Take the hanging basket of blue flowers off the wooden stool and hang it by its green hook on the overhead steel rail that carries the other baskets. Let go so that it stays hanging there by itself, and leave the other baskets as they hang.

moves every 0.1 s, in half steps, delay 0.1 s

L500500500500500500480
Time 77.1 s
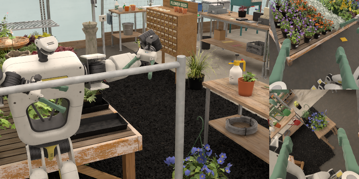C520 R420655653586545525505541409124e304656594 L501639696462542417408488537124e511653821

L505504504500498500500
L516512509500496500460
L534524519503490499500
L551538531505486497460
L565550539505482497473
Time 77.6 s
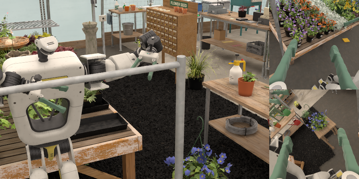C520 R420655653586545525505541409124e304656594 L506643699467543416406488532084e508653824

L575558542506478495483e453506537
L580562546506476495500e455506530
L582562547508476496500
L582562547508474496500
L582560547506474495500
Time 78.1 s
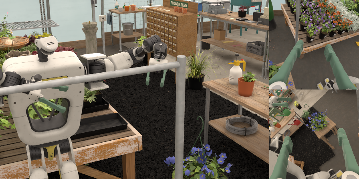C520 R420655653586545525505541409124e304656594 L527659711485548413401490511060e496654833

L580562546506476495500
L580562546508476496500e477502512
L582562547508476496500e485506508
L582562545508474496500
L581564542508474496500
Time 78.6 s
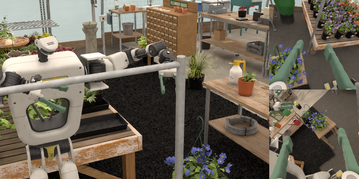C520 R420655653586545525505541409124e304656594 L549676723506552415401493489060e488654837

L580564540508476496500
L581564536506476495500e503512497
L581566530506476495500e510518495
L574562519506478495500e515518492
L560552508505480497500e518514491
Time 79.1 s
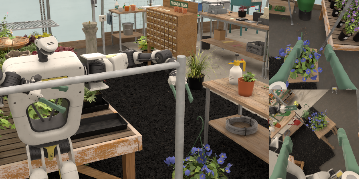C520 R420655653586545525505541409124e304656594 L571693733525556421405497468060e488656837

L543540497505484497500
L525524487503490497500
L510512488
L502506494500498500500
hold
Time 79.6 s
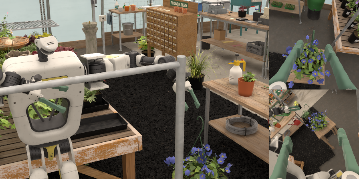C520 R420655653586545525505541409124e304656594 L579701732534557425409500459060e492659835

hold
hold
L504506493
L509514484
L517528472
L525538462
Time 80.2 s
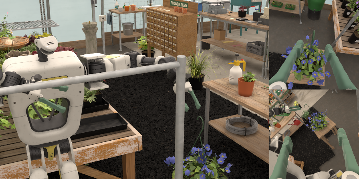C520 R420655653586545525505541409124e304656594 L580703730534557425409500459060e494659834

L528542452e543514470
L524542449500502500480e544516466
L520536456
L517530466500500500460
L510518474501498498460
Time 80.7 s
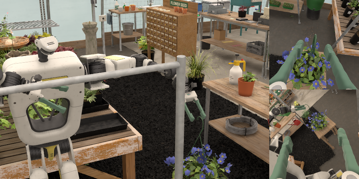C520 R420655653586545525505542409124e304656594 L587714718533557425408499460053e504662826

L507512485501498498460
L502506494500500500500
L501502498
hold
hold
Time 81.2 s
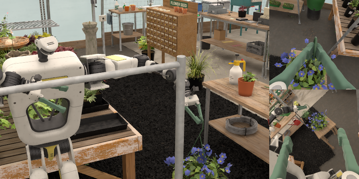C520 R420655653586545525505541409124e304656594 L588717714533557425408500460000e508662824

L500492500
L500484500
L500472500
L500462500
L500446500e500496500
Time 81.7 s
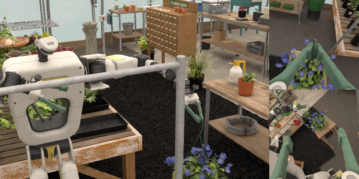C520 R420655653586545525505541409124e304656594 L588713714533557425409500459000e507661824

L501422498e499494502
L497412501e502488501
L496414501e505486497
L496436501
L498460499
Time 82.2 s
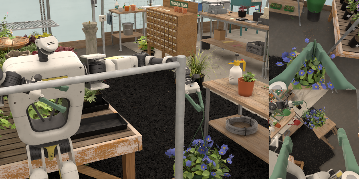C520 R420655653586545525505541409124e304656594 L589696714533558425409500459000e508658823

L500478500
hold
hold
hold
L494490498498502499500
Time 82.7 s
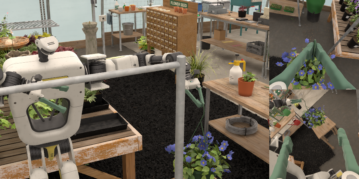C520 R421655653586545525505541409124e304656594 L589692714533558425409500460000e509657823

L489488494498506499500
L482486490500512500500
L476484484500516500500
L469480478498520499500
L460476473498524499500
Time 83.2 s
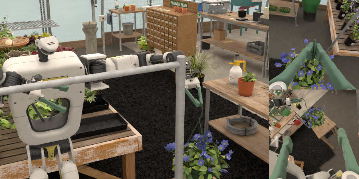C520 R421655653586545525505541409124e304656594 L586690712527558423406500467000e510656822

L451476468498526499500e515498486
L445476462498524499500
L439476456498524499500
L431476451498526499500
L423476446500526500500e519496479
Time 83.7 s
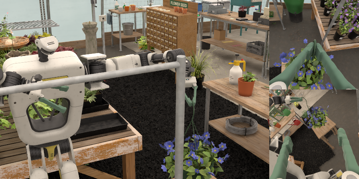C520 R421655653586545525505541409124e304656594 L573685702509557419401500488000e514654819

L417476443500524500500e522502476
L413476437498524499500e524500472
L412474434496526501500e524494470
L409482436499526502500e530496463
L410476434497524501500
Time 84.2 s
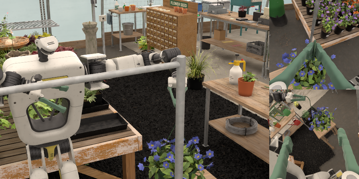C520 R420655653586545525505541409124e304656594 L551680686491558419401500512000e520653812

L410472434498524499500
L409478436500526500500
L409476436497526501500
R498500499500500500480 L409476436497524501500
R505502491498496499500 L411476436498524499500
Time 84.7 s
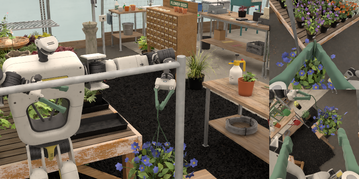C520 R420655653586545525505541409124e304656594 L526676668472558423406500534000e529651798

R514504481494494498460 L411476436498524499500
R526508464489488496500 L412478434497524501500
R537510449485482495460 L412476434497524501500
R550514434481478494467 L415476438499524502500e524480409
R559518426479476493478 L418476441499524502500e518478409
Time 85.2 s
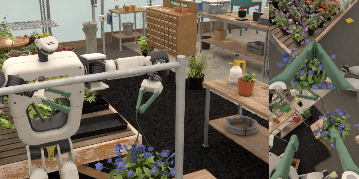C520 R426657645584545529514534407083e306661594 L502671650456558431416500554000e538647776

R562520423477476493500 L424476447497524501500e512482416
R563522426475476492500 L433478454498524499500e507484416
R565522432475476492500 L441476461498524499500e504482422
R566524443477478493500 L446476464497524501500e500482427
R561524458481482494500 L455476469497524501500
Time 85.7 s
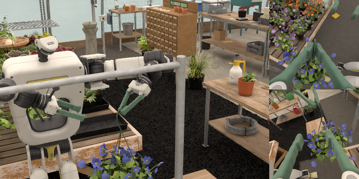C520 R443662625579547539538513408061e317661594 L482666636441558444431500572000e541642752

R551520476483486495500 L462474475497524501500
R536518492488490498500 L469480484499520502500
R520510504492494498500 L474482488499518502500
R509504505 L483484493500512500500
R501502503498500499500 L491488495500506500500
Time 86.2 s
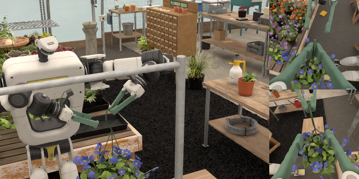C520 R455668619575550544550501413061e329656595 L472661629430557457447500585000e539638736

L496492499
hold
hold
R499498502
L499494502
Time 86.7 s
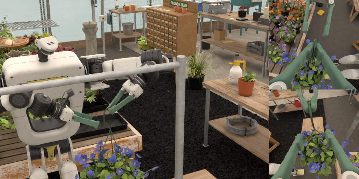C520 R455668619575550543550500413061e329656595 L471661628429558459450500586000e539637733

hold
L497494501499502502500
R499498504 L497492503
hold
hold
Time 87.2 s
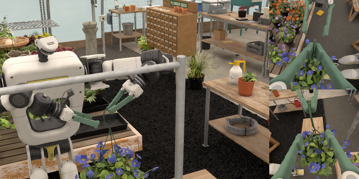C520 R455668619575550543550500413061e329656595 L471661628429557460450499587000e539637733

hold
R506504506
R517512514
R533522523500502500500
R545530529500502500480
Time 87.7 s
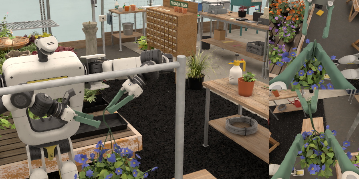C520 R457669621575550543550500413061e330657595 L470660629429557460450500587000e539637733

R547530530
R540524525500500500460
R526518517500500500460
R515512511500502500460
hold
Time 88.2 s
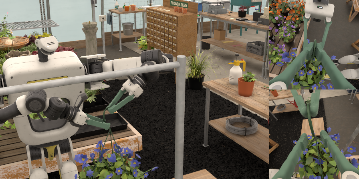C520 R468676627575550543550500413028e339660597 L471660629429557460450500587000e539637733

R501500504
hold
R499500502
hold
hold
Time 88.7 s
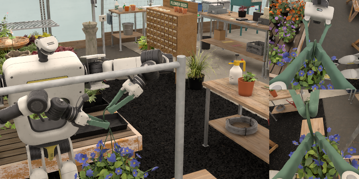C520 R469677628575550542549500413005e340661598 L471660629429557460450500587000e539637733

L498500499498500499516
hold
L499498502
hold
hold
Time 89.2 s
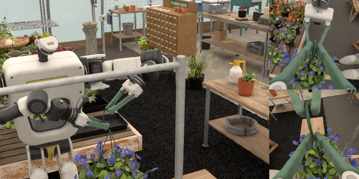C520 R469678628575551542549501413005e340661598 L471660628429557459450501587016e539637733

hold
R498488499 L505502506502500501523
R495480494501504496500 L515500511
R493468489501512496500 L533500521500500500536
R491456482501520498500 L550500535
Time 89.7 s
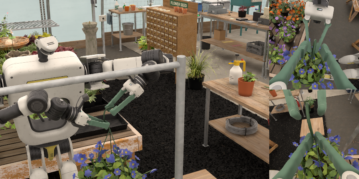C520 R469676627576550542548500412005e340661597 L472660629429557459450500587042e539637734

R487440475501526498500 L560502548500494500514
R482432469501530496500 L566504558500484500500
R478428462500532494500 L560506563501476498500
R475430454499534496500 L551506564501470498500
R471430447501534496500 L542506561500468500500
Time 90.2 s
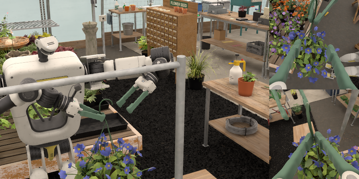C520 R465662619585548522525500403005e333656595 L488661642434557452441500581070e541640752

R467430439501534496500 L533506554500472500500
R465430432499534496500 L524506543502480501500
R461430425499534496500 L514504529502486501500
R459430422499534496500 L508502515500492500500
R458430422499534497500
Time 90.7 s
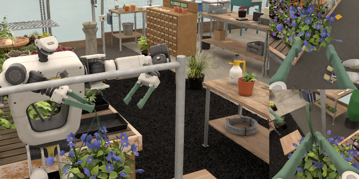C520 R457645603589546494493500400005e326645594 L497663655446557438424500565070e538645774

R459430424499534497500
R459430424499534496500 L499500502
R458432426497534495500e480440510
R458430426497534497500e476428516
R458430428497534497500e477422520
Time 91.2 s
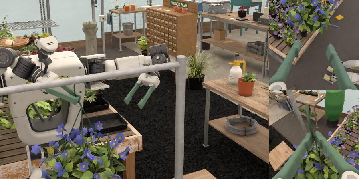C520 R446628581584544467463501407005e320631596 L497663655447557437424500564070e538646775

R456430427497536497500e482424524
R458432428497536497500e489424528
R462428434497534497500e494420534 L499498502
R464436441497534497500e499422537
R468438448497534497500e507420544
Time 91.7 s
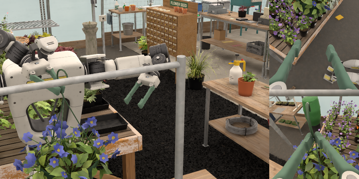C520 R435610561570542442436500423005e317610603 L497663655447557437424500565070e538645775

R472448456497534497500e517422547
R476464463497536497500e527436546
R479482468496534499500e533454535 Le501498503
R483490476494528498500e532462531
R488490486494522498500e524466531
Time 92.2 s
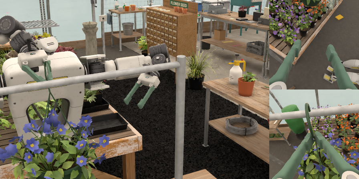C520 R428600549549540422415501447005e322593614 L497664655447557437424500565070e538646775

R490502491498516499500e521480521
R492494498e513486512
Re504492508
hold
R499494502498500499500
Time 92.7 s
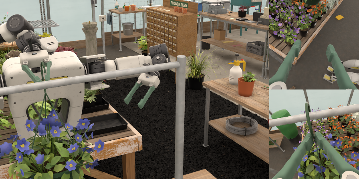C520 R426600546539538416409501458005e326588618 L497663655447557437424500564070e538645775

hold
hold
hold
R501496504 L501500503
hold
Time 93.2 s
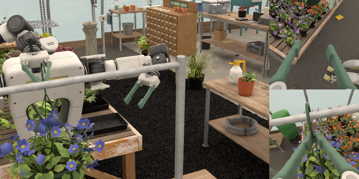C520 R426600545539537416409500458005e326588618 L497663655447557437424500565070e538645775

hold
hold
R501494498
R505494491
R510496480
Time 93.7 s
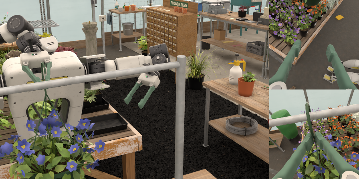C520 R426600545539538416409500458005e326588618 L497663655447557437424500565070e538645776

R516498469
R518504462
R521510460
R514522469
R507532483
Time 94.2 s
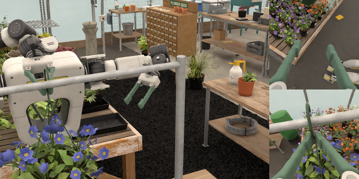C520 R431603535539538416409500458005e332591617 L497663655447557437424500564070e538645776

R504532495 L499498504
R501526498
R501514498
R503508499
hold
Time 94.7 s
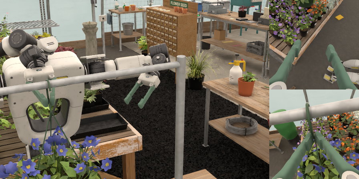C520 R432611532540537416409500458005e332596613 L497663655447557437424500564070e538645776

hold
hold
R499502502499500502516
hold
hold
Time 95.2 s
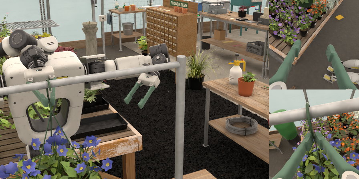C520 R432611532539537416409500458005e332596613 L497663655447557437424500565070e538645776

hold
hold
hold
R497500501500500500523
R494500513
